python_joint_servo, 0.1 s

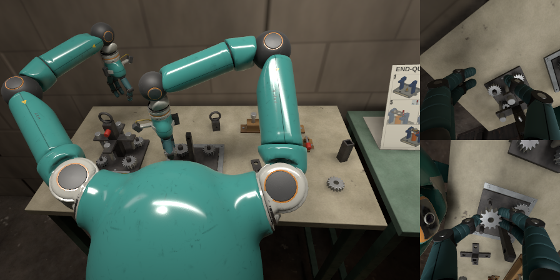R joints 150 35 -82 115 121 -77 89, 289 69 990, 1 1 -100, 95 33 2, 29, tips 0 -23 145, 12 22 147, -12 23 146. L joints 132 76 -88 84 -70 98 -89, 558 292 1016, 0 0 -100, -58 -81 0, 48, tips 0 33 145, 12 -32 147, -12 -32 147. Torso joints 378. Base. Camera -260 -136 1571, 71 10 -70, 7 -100 -7
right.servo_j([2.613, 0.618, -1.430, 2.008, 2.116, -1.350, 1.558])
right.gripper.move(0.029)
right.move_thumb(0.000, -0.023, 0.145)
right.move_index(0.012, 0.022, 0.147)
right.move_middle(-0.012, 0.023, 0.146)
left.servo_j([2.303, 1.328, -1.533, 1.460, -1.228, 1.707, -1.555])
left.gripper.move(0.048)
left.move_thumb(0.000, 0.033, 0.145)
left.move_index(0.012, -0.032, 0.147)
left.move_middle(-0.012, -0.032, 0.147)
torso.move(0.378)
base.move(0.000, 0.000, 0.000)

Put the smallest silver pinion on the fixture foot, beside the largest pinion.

right.servo_j([2.561, 0.588, -1.487, 2.062, 2.018, -1.276, 1.621])
right.gripper.move(0.014)
right.move_thumb(0.000, -0.001, 0.136)
right.move_index(0.012, 0.002, 0.140)
right.move_middle(-0.012, 0.006, 0.141)
left.servo_j([2.304, 1.329, -1.532, 1.461, -1.228, 1.708, -1.555])
left.gripper.move(0.049)
left.move_index(0.012, -0.033, 0.147)
left.move_middle(-0.012, -0.033, 0.147)
